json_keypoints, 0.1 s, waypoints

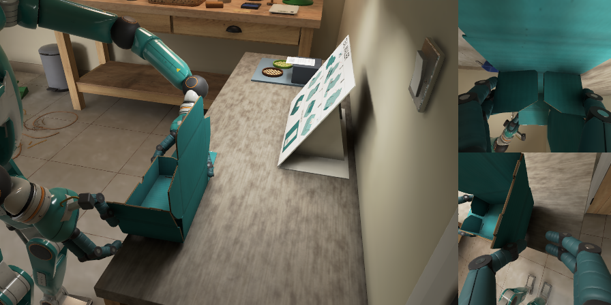R 528 -171 885, 44 47 -76, 33 -88 -35, 29, tips 0 -21 142, 12 25 145, -12 25 145. L 554 107 834, 6 -79 -61, 100 6 1, 126, tips 0 82 141, 12 -64 147, -12 -65 149. Base. Camera 837 -563 1383, -18 80 -57, 97 24 2
{"right": {"points": [474.9, -227.9, 976.6, 520.2, -149.9, 893.8, 536.1, -192.7, 876.5], "thumb": [0.0, -20.7, 141.6], "index": [11.5, 25.3, 144.6], "middle": [-11.5, 25.2, 144.7]}, "left": {"points": [547.4, 201.8, 907.9, 627.0, 111.9, 835.0, 481.2, 102.8, 833.4], "thumb": [0.0, 82.5, 141.4], "index": [11.5, -64.5, 146.9], "middle": [-11.5, -64.8, 148.7]}, "base": [0.0, 0.0, 0.000]}

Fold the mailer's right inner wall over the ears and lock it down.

{"right": {"points": [483.5, -210.1, 984.8, 518.9, -113.6, 910.8, 541.4, -183.0, 875.5], "thumb": [0.0, -43.7, 146.6], "index": [11.5, 36.0, 146.5], "middle": [-11.5, 35.6, 146.6]}, "left": {"points": [547.0, 200.7, 904.6, 620.7, 110.3, 831.2, 485.5, 102.7, 829.6], "thumb": [0.0, 55.9, 150.2], "index": [11.5, -30.0, 148.5], "middle": [-11.5, -50.0, 152.3]}, "base": [0.9, 0.1, 0.000]}
